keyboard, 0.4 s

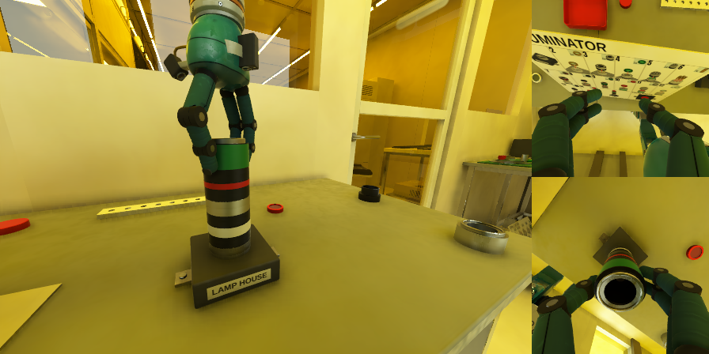R -53 26 235, 1 100 0, 32 0 95, 51, tips 0 -36 146, 12 33 146, -12 33 147. L -404 -113 5, -10 97 22, 92 0 40, 51, tips 0 35 145, 12 -33 146, -12 -34 146. Base. Camera 193, 0 22 98, 100 0 0

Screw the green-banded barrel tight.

R> d1 f1 s2 z8 thumb 0 -24 4 index 0 18 3 middle 0 19 3
